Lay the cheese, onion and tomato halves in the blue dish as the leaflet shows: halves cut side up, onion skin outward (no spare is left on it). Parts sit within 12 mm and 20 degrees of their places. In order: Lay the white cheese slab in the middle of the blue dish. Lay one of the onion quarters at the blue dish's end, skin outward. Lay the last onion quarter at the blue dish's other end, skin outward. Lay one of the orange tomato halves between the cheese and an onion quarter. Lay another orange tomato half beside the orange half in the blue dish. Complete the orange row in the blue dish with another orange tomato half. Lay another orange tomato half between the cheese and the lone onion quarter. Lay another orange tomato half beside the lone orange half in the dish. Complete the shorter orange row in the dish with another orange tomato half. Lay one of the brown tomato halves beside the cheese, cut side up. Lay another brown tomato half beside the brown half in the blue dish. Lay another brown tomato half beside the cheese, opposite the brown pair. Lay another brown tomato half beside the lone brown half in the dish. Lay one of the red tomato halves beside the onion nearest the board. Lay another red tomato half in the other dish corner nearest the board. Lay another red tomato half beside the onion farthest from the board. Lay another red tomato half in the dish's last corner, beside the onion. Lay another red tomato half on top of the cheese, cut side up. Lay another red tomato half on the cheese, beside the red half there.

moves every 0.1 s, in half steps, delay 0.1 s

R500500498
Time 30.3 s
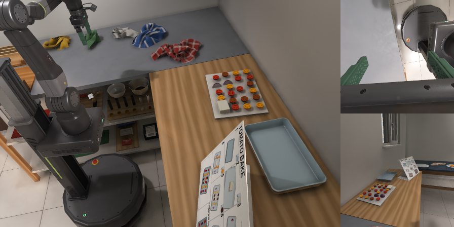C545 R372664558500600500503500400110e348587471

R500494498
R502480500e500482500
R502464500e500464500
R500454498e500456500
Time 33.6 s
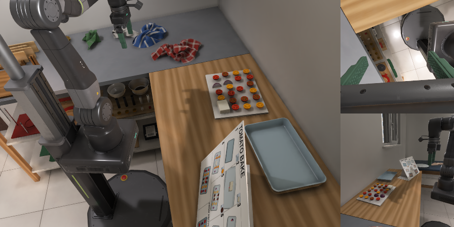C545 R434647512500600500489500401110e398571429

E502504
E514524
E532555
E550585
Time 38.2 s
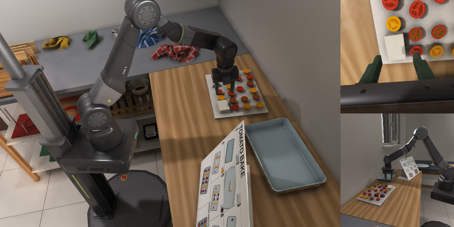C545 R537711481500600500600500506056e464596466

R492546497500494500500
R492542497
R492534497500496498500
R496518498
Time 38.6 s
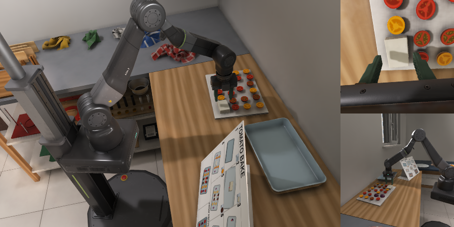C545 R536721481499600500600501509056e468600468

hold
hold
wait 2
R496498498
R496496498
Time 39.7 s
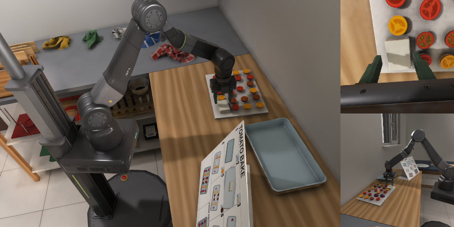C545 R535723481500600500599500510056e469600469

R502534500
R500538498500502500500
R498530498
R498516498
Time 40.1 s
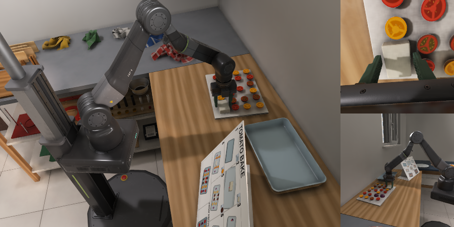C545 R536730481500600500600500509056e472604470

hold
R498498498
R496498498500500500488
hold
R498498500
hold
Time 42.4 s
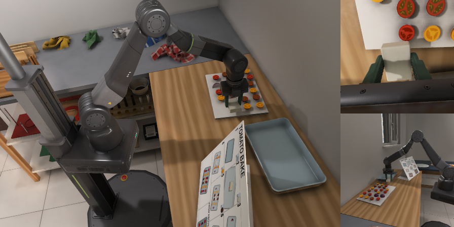C545 R546716465499600500600501510048e472601461

R555488407
R557490407500498498500
R557494407500498498500
R555496407
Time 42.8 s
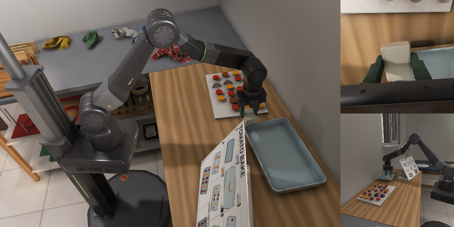C545 R559714444500600500599500512047e479606450

R555502409498496500500
R557506409
R557512409500498498500
R553520413500498498500
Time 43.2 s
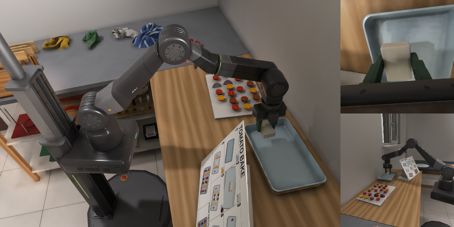C545 R572715424499600500599501514047e488615440

R543534426
R534548443
R519554466
R507554487
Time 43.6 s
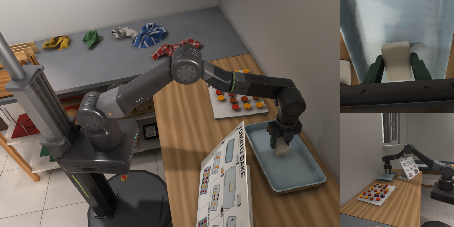C545 R581724409499600500599500515047e497630432

R500544498
R498532500500498500510
R498516500500498500509
hold
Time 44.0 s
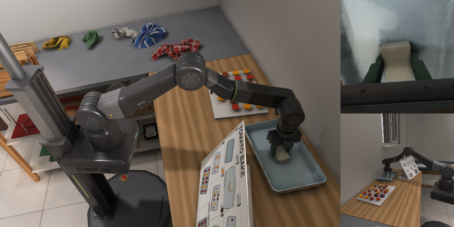C545 R582733408500600500599500516048e500636430

hold
hold
hold
hold
hold
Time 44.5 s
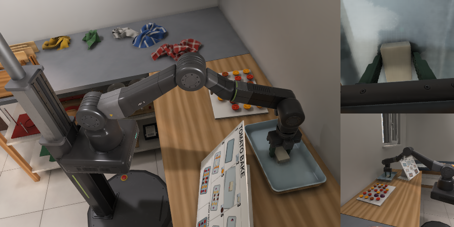C545 R582733408500600500599500516056e500637430

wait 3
R498498502
hold
R498498502
hold
hold
R498468502
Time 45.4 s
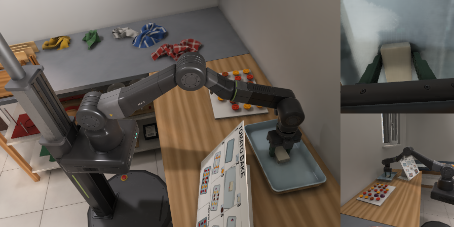C545 R582733408500600500599500516056e500636431

R495438506500500500480
R485426531500496500500
R472432558500488500500
R464448581500476500500
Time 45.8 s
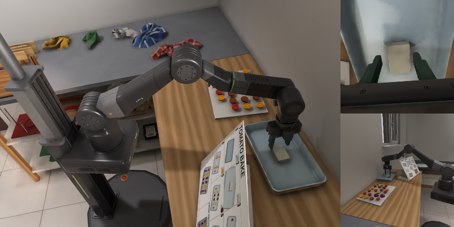C545 R580721413500600500598500518056e497630432

R457468592500464500500
R456484598500458500500
R456488598500456500500
R456492596500454500500
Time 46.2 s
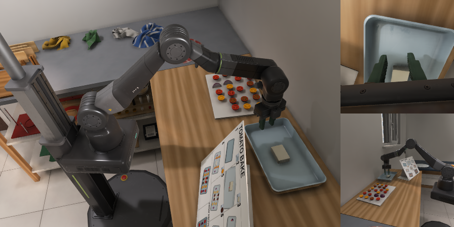C545 R571715433500600500590500544036e489616442

R454492596500454500500
R454494596502456502500
R456496596502456502500
R456498596500456500500
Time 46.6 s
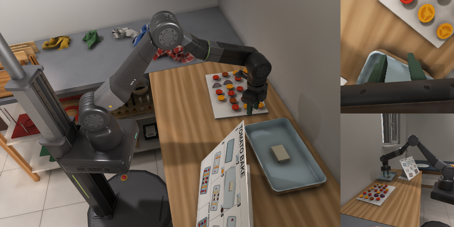C545 R562714455500600500569500572036e482609453

R454498598500456500500
R454498596502456500500
R456500596502456500500
R456500596500456500500
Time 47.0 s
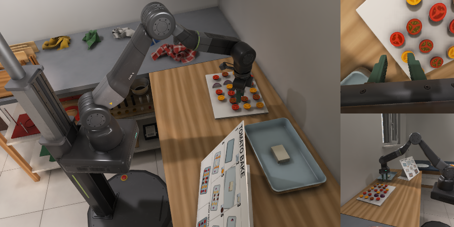C545 R552714476500600500541500591036e476605464

R454502596500454500500
R457504594502454500500
R457506594502456500500
R457508594500460500500
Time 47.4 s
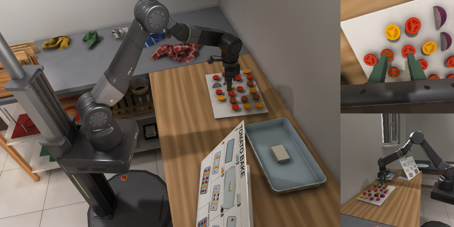C545 R544714495500600500512500599036e470604474

R457510590500466500500
R462514579502478500500
R468520565502490500500
R478528544
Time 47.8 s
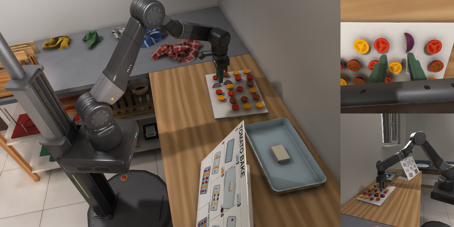C545 R535718517500600500486500599036e465606485

R487530527
R495518510
R496504502
hold
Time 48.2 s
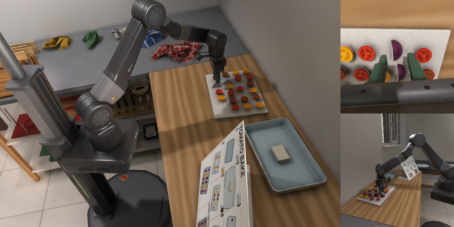C545 R533723522500600500485500599036e465609489

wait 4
R498498496
hold
hold
hold
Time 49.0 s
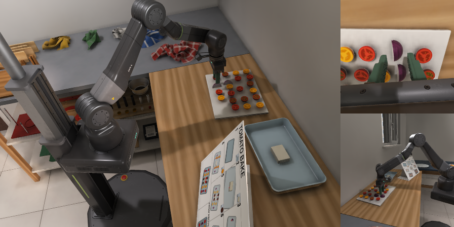C545 R533723522500600500486500599036e465609489

R496520498500502500500
R494540497500504500500
R496542498500504500500
R498532498
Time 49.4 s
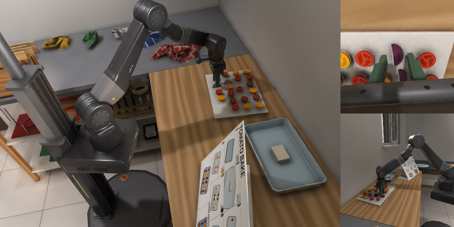C545 R532728522500600500487500599036e467611490

R498518498
hold
hold
R498498498500500500483
hold
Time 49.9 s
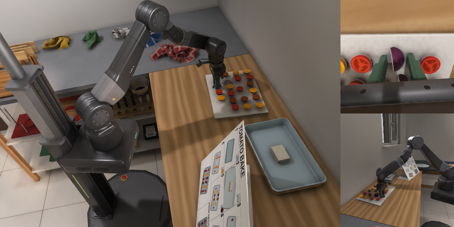C545 R532732522500600500488500599036e468614491

hold
hold
R496496500
R496478500
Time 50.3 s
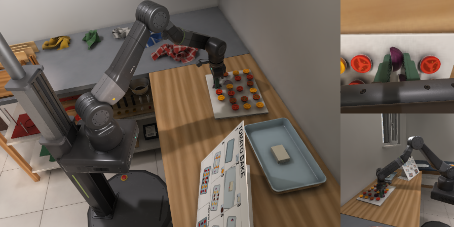C545 R532732522500600500488500599022e468614491

R498458498500500498497
R498450498
R498458498
R498474500
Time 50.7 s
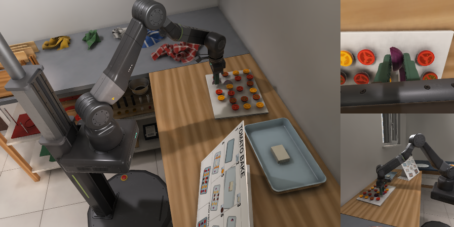C545 R532724522501600500488500599022e466610490

hold
hold
R498498498
R501496494
R509486475500504500500
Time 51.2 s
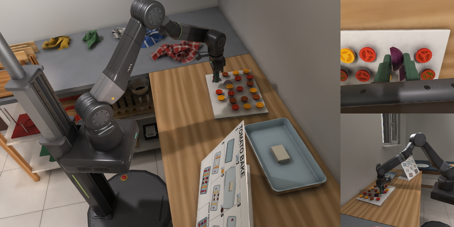C545 R532723522500600500488500599022e465608489

R517478451502510500500
R525474428504524500500
R530474415504540500500
R533478411504552498500
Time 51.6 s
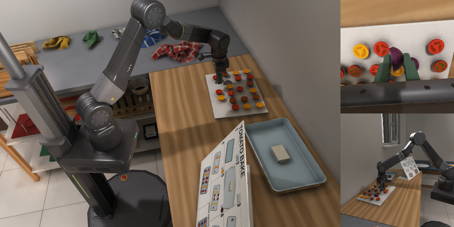C545 R536719512500600501497499600022e466606483

R533484411506560499500
R533488411506564497500
R535490411506564497500
R533492411506564497500
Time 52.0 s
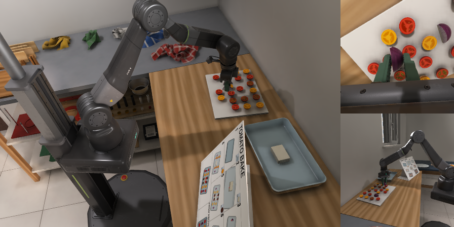C545 R544716493503600505540494591022e469602472

R535494409505564494500
R535492409505564494500
R535492409505562494500
R535494407503562492500
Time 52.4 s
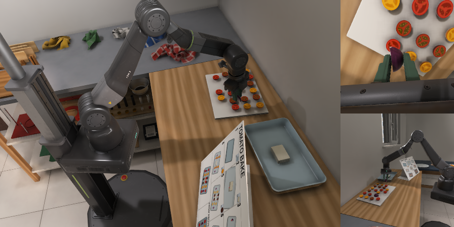C545 R552714473509599507578489561022e472601461

R535496407503564492500
R535496409501564492500
R535496407501564492500
R533498407501564492500
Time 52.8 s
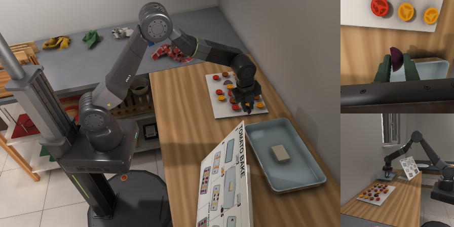C545 R560713453517599503597483517022e475601453

R533500407499564494500
R533500407497564494500
R533500407497564492500
R533500407497562492500
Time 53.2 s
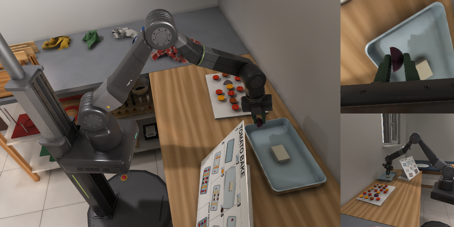C545 R568714433521598493593478470022e479605445

R531500405495562493500
R531502405494564495500
R531502407494564495500
R529504406492564495500
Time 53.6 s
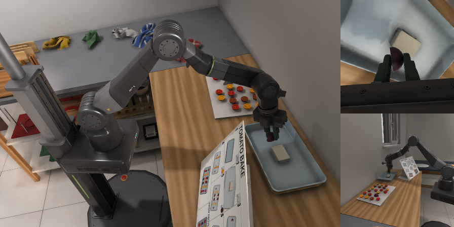C545 R575714412519596481567473431022e486612438

R527506406492564495500
R529512406492556495500
R529520408494546497500
R526532422496530500500
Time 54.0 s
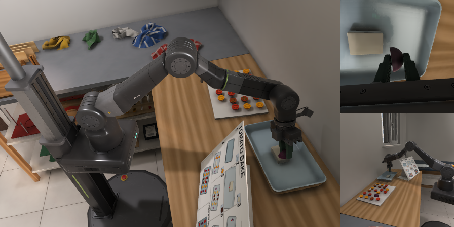C545 R582716391510595469528468410022e494625431

R520544442498514500500
R511550465
R504548484
R500540496
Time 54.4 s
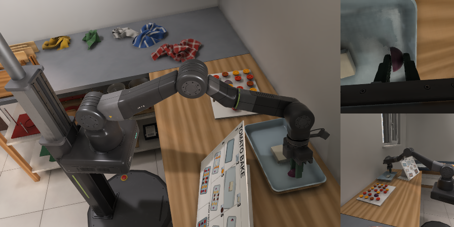C545 R587725378504594467515466407022e501641424

R498530500500500498508
R498514502
hold
hold
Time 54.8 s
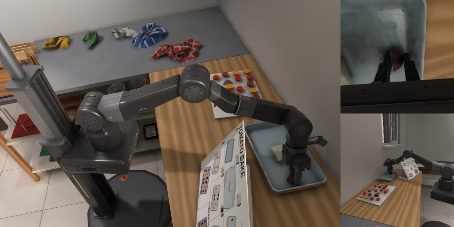C545 R587732377505594467515466407022e502644423

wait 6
R498498502
hold
hold
R498498502
hold
R498494502
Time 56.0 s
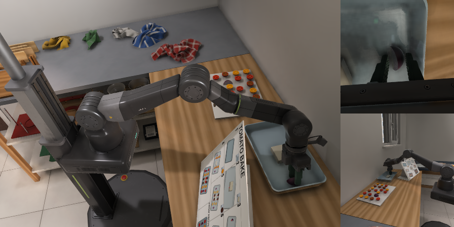C545 R587732377505594467515466407030e502644424

R498470502
R495444508500500500528
R489428533500504500500
R480432560502508500500
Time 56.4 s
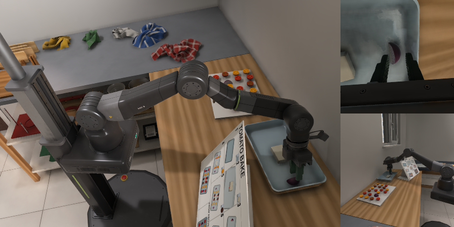C545 R587724379505594467514466407030e501640424

R474450586504518500500
R468472599506528501500
R468486605508534501500
R467490607508538501500
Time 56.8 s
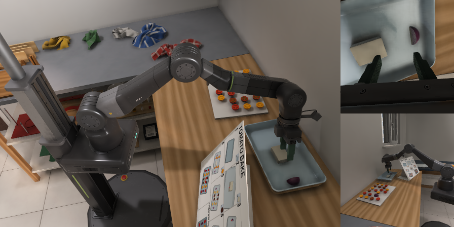C545 R581715398500595469499469405058e496629433

R465494607508540499500
R465494607508540499500
R467494607510538499500
R469494608510538497500
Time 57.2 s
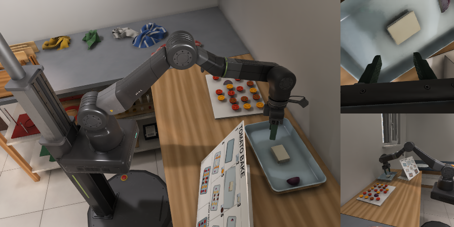C545 R574714422493597476470475408058e493623444

R468496605508540497500
R468496605508540497500
R469498608509538495500
R469500608509538495500
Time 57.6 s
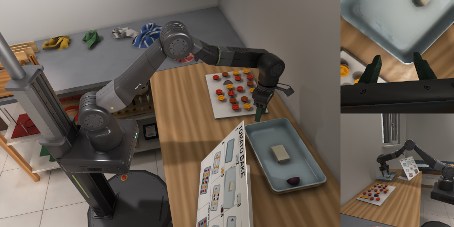C545 R569713443490598484447481418058e489619453

R470498606507540495500
R470500604507540495500
R470500606507538495500
R470502606507538493500
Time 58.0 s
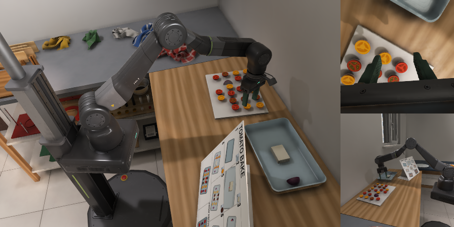C545 R561714469491599492422488439058e484615463

R472502604505540492500
R472504604505540492500
R472504604505538492500
R470502604505538492500
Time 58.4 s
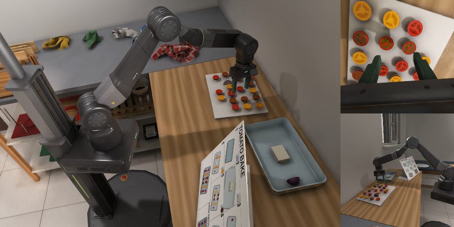C545 R556715493495600498407494465058e479613473

R472504600503534492500
R473508594503526494500
R476516582502516496500
R479520568
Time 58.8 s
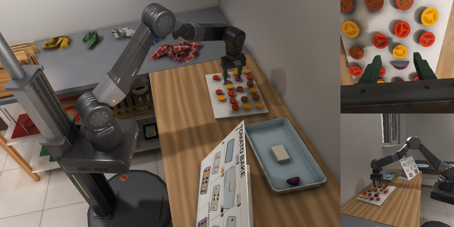C545 R550717515499600500401499487058e474614484

R485526547
R491530525
R495520510
hold
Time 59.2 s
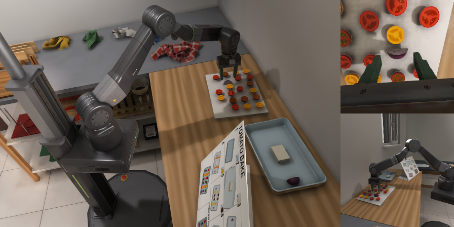C545 R548723524500600500401500488058e474619490

hold
R496498498
R498502498500504500500
R496518496500512500500
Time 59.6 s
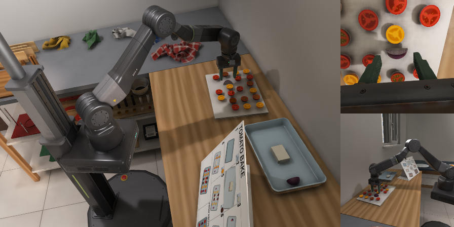C545 R547723524500600500401500488058e474619490

R497536494500520500500
R497542494500514500500
R498536496500506500500
R498518498
